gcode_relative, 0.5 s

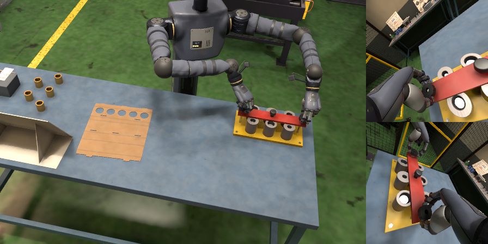R 508 105 121, 0 1 -100, 88 47 0, 31, tips 12 22 124, 25 69 125, 7 69 125, -10 41 57, -21 41 51. L 636 365 122, 0 0 -100, -95 31 0, 31, tips 15 -23 124, 25 -69 126, 6 -70 125, -10 -41 57, -21 -40 52. Base. Camera 1678 -592 1371, -66 22 -72, 27 96 5

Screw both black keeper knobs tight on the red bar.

T1 G91 G1 X0.0 Y0.5 Z0.5 A0.1 B0.0 C-46.3 S16.6
T1 M100 (thumb) 0.6 0.8 -1.0
T1 M100 (index) -0.1 0.9 -0.2
T1 M100 (ring) -0.3 0.9 -1.0
T1 M100 (little) -0.4 1.3 -1.1
T2 G91 G1 X0.8 Y0.3 Z-0.6 A0.3 B0.1 C-45.9 S16.1
T2 M100 (ring) -0.1 -1.0 -0.9
T2 M100 (little) -0.5 -1.3 -1.2
